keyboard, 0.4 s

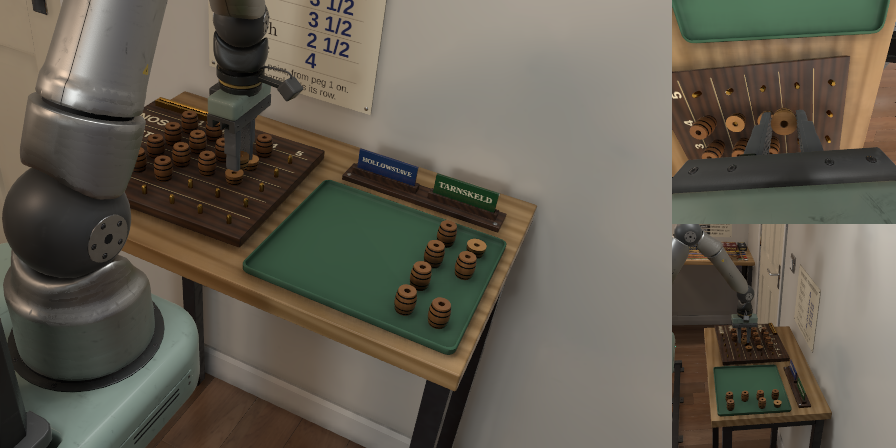R -99 572 939, 0 100 0, -40 0 -92, 29. Base. Camera 1526, 6 59 81, 100 -9 0

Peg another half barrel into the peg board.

> a67 f9 w10 x29
